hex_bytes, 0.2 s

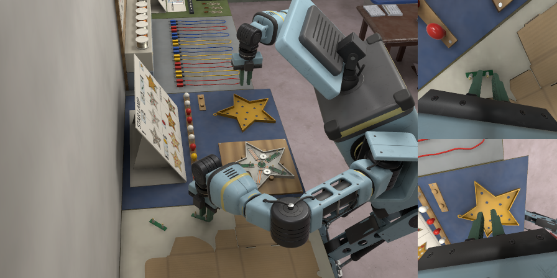R 159 1102 1567, -1 100 0, 99 1 17, 16. L 10 1198 973, 0 100 1, 73 1 -68, 22. Base. Camera 1222, 1 67 74, 100 -1 0

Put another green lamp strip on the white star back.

800800800800800800D9B7FC7F980D7F78017F6CD8800800800
